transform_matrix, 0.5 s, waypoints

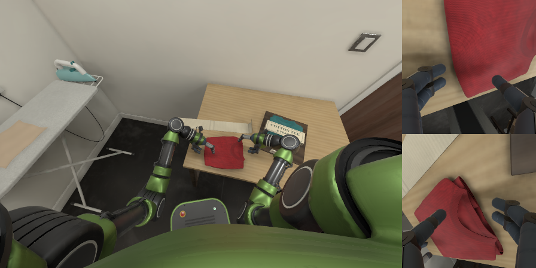R 420 -319 50, 28 31 -91, -60 -68 -42, 69, tips 0 -44 145, 12 42 147, -12 43 146. L 418 -86 50, -19 -37 -91, -40 -81 42, 70, tips 0 44 146, 12 -43 147, -12 -43 147. Base. Camera 100 -11 766, 52 -8 -85, -15 -99 0
right matrix: 0.747 -0.604 0.279 0.420 -0.665 -0.677 0.315 -0.319 -0.001 -0.420 -0.907 0.050; gripper: 0.069; thumb: 0.000 -0.044 0.145; index: 0.012 0.042 0.147; middle: -0.012 0.043 0.146
left matrix: 0.895 -0.405 -0.189 0.418 -0.447 -0.812 -0.375 -0.086 -0.002 0.420 -0.908 0.050; gripper: 0.070; thumb: 0.000 0.044 0.146; index: 0.012 -0.043 0.147; middle: -0.012 -0.043 0.147
base: 0.000 0.000 0.000

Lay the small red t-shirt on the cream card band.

right matrix: 0.746 -0.604 0.280 0.423 -0.666 -0.677 0.314 -0.306 0.000 -0.421 -0.907 0.034; middle: -0.012 0.042 0.146
left matrix: 0.895 -0.405 -0.188 0.415 -0.447 -0.812 -0.375 -0.099 0.000 0.419 -0.908 0.034; gripper: 0.071; thumb: 0.000 0.045 0.146
